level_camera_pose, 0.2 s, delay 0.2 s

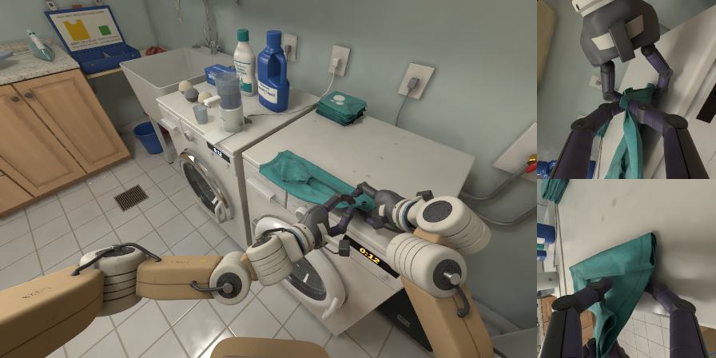R 235 443 338, -16 70 70, 38 70 -61, 34, tips 0 -26 146, 0 25 147. L 190 401 301, 80 11 59, 18 89 -41, 0, tips 0 10 145, 0 -7 145. Base. Head 3 46. Camera 479, 0 72 70, 100 0 0
R559611335484570570538570439034t500500500i500500500 L548600325580511559518589459000t500500500i500500500 B500500500 E500500

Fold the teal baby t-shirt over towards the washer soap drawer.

R560610337484570570538570439034i500501500 Lt500488495i500518491
